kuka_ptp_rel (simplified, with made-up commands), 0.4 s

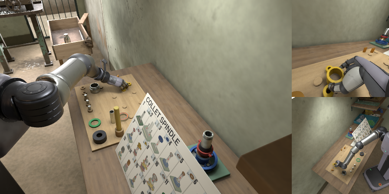R joints 86 -5 19 40 94 65 -2, 661 -182 34, 61 -20 -76, -30 -95 0, 28, tips 13 10 104, 13 65 105, 5 37 60, -8 34 54. Torso joints 845. Base. Camera -279 -522 730, 76 17 -62, 21 -98 -1

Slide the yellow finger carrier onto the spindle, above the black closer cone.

PTP_REL {A1 9.76, A2 2.12, A3 0.94, A4 11.24, A5 0.32, A6 1.23, A7 1.72}
GRIP(13.4)
SET_thumb({thumb_x 0.8, thumb_y 2.7, thumb_z -0.6})
SET_index({index_x 0.0, index_y -2.5, index_z -0.7})
SET_middle({middle_x 0.0, middle_y 0.1, middle_z -3.8})
SET_ring({ring_x 0.0, ring_y 0.0, ring_z -2.4})
